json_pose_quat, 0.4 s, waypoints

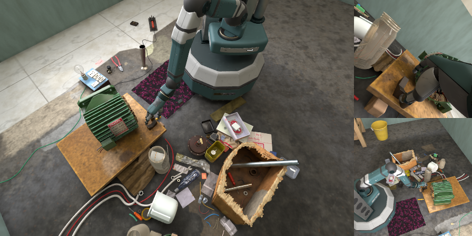R 493 -437 182, 23 -27 -94, 66 -67 35, 48, tips 15 3 124, 16 90 125, 7 43 74. Camera 931 -280 1015, -47 -2 -88, 0 100 -3
{"arm": {"position": [0.493, -0.437, 0.182], "rotation": [0.170, 0.911, 0.371, 0.059], "gripper": 0.048, "thumb": [0.015, 0.003, 0.124], "index": [0.016, 0.090, 0.125], "middle": [0.007, 0.043, 0.074]}}

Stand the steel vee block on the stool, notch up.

{"arm": {"position": [0.501, -0.445, 0.146], "rotation": [0.090, 0.922, 0.376, 0.030]}}
